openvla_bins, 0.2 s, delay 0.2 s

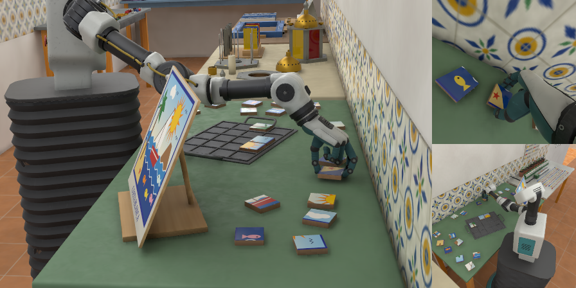R 280 61 1463, 4 95 30, 94 7 -34, 51, tips 15 14 125, 23 80 126, 7 80 125, -10 40 62, -21 40 55. Base. Camera 1341, -4 -95 -31

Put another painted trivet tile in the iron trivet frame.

127 117 125 128 128 128 98 129 129 127 128 128 128 128 128 128 128 128 128 128 128 127 128 128 128
